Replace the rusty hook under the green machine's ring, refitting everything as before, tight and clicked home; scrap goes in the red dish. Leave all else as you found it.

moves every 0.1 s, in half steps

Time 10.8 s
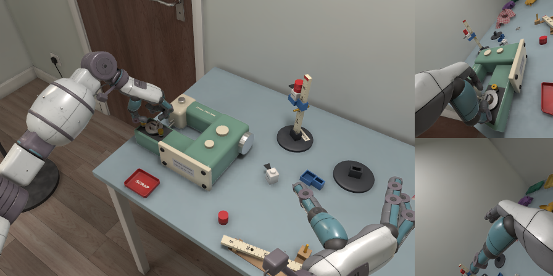C546 R550621333511515598599486491119t521486652i530630654m506630655e583697235 L450705465504600501401504484017t524468633i525415635m509446593e364688376

L500530497
L500528500
L500522500
L500514500
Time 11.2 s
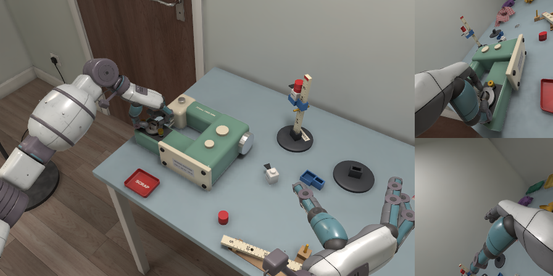C546 R550621333511515598599486491119t521486652i530630654m506630655e583697235 L450711464504600501401504484017t525468633i525415635m509446593e363690375

L500508500
Lt499500500
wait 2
Lt499497500i500503500
Lt500495500i501505500
hold
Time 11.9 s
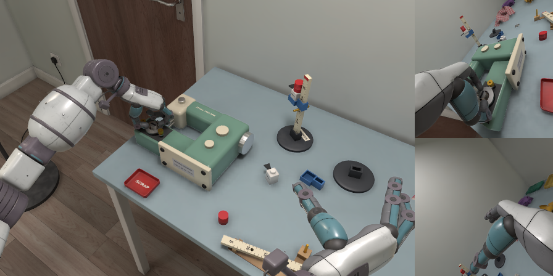C546 R550621333511515598599486491119t521486652i530630654m506630655e583697235 L450711464504600501401504484014t525466633i526417635m509446593e363691375

Li501505500
Lt499498500i500505500
Li500505500
Lt499498500i500502500
